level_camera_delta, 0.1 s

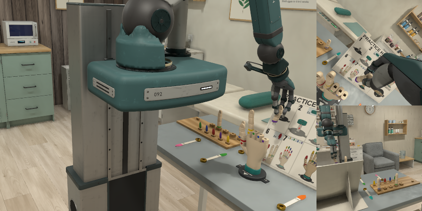R 432 329 1027, 0 100 0, 85 0 53, 11, tips 15 34 124, 21 59 126, 4 61 125. Base. Camera 587, 1 31 95, 100 -5 0

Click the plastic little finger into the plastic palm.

R487509490501503501489t501505499i499496499m500500500 B500500500
